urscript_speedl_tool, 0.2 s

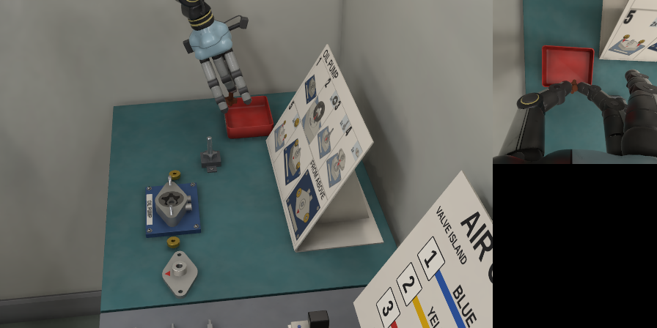R -67 955 1679, 33 94 2, 11 -2 -99, 7, tips 0 -17 175, 30 98 176, 0 13 178, -30 95 176. Camera 1091, -2 58 81, 100 3 0

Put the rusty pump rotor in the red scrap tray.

speedl(in_tool([-0.018, -0.016, 0.072, 0.00, -0.02, 0.01]), a=5)
rq_move(255)
set_thumb([0.000, 0.000, 0.000])
set_index([0.000, 0.000, 0.000])
set_middle([0.000, 0.000, 0.000])
set_ring([0.000, 0.000, 0.000])
